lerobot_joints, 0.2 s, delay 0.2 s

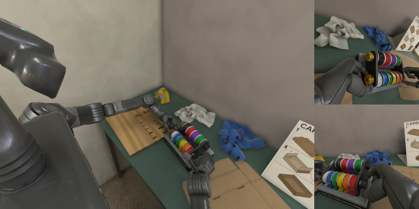R joints 19 18 -45 100 4 -40 77, 486 32 78, 23 69 -69, 97 -15 18, 15, tips 14 25 124, 15 67 125, 7 44 67, -10 40 59, -21 39 54. L joints 40 41 -41 61 106 -64 14, 515 229 75, -34 -82 -45, -90 14 42, 15, tips 15 -25 125, 16 -67 125, 7 -44 67, -10 -41 59, -21 -40 54. Torso joints 379. Base. Camera 71 -235 741, 48 64 -60, 79 -61 -3
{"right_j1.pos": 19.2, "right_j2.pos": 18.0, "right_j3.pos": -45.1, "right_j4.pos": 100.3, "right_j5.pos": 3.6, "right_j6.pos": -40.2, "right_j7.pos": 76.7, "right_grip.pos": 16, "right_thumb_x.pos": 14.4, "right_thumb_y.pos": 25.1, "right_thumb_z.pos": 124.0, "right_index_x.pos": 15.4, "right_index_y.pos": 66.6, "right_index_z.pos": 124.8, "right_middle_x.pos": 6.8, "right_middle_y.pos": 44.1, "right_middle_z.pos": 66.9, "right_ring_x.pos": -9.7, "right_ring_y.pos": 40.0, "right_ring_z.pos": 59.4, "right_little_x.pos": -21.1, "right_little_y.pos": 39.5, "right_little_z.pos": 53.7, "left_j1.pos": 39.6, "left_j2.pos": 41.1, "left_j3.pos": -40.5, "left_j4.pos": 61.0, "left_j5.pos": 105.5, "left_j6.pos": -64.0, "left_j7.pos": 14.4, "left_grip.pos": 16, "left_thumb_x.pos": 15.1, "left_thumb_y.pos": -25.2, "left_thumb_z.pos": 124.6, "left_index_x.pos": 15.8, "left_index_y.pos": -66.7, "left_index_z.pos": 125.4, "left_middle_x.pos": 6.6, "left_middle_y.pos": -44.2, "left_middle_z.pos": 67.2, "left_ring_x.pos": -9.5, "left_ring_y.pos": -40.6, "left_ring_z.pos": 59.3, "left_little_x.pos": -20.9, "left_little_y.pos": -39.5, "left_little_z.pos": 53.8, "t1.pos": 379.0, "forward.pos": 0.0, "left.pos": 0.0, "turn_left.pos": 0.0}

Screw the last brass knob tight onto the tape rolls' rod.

{"right_j1.pos": 37.4, "right_j2.pos": 15.4, "right_j3.pos": -43.4, "right_j4.pos": 83.2, "right_j5.pos": 50.7, "right_j6.pos": -69.0, "right_j7.pos": 74.5, "right_grip.pos": 1, "right_thumb_x.pos": 16.1, "right_thumb_y.pos": 42.2, "right_thumb_z.pos": 119.1, "right_index_x.pos": 17.5, "right_index_y.pos": 52.2, "right_index_z.pos": 120.7, "right_middle_x.pos": 6.8, "right_middle_y.pos": 44.1, "right_middle_z.pos": 63.3, "right_ring_x.pos": -9.7, "right_ring_y.pos": 41.1, "right_ring_z.pos": 57.3, "right_little_x.pos": -21.2, "right_little_y.pos": 40.5, "right_little_z.pos": 51.2, "left_j1.pos": 18.9, "left_j2.pos": 34.5, "left_j3.pos": -16.3, "left_j4.pos": 66.5, "left_j5.pos": 122.5, "left_j6.pos": -52.7, "left_j7.pos": -38.8, "left_grip.pos": 0, "left_thumb_x.pos": 16.7, "left_thumb_y.pos": -44.2, "left_thumb_z.pos": 119.4, "left_index_x.pos": 18.0, "left_index_y.pos": -49.8, "left_index_z.pos": 120.4, "left_middle_x.pos": 6.6, "left_middle_y.pos": -44.2, "left_middle_z.pos": 62.7, "left_ring_x.pos": -9.5, "left_ring_y.pos": -41.6, "left_ring_z.pos": 56.3, "left_little_x.pos": -20.9, "left_little_y.pos": -40.5, "left_little_z.pos": 51.8, "t1.pos": 379.0, "forward.pos": 0.0, "left.pos": 0.0, "turn_left.pos": 0.0}
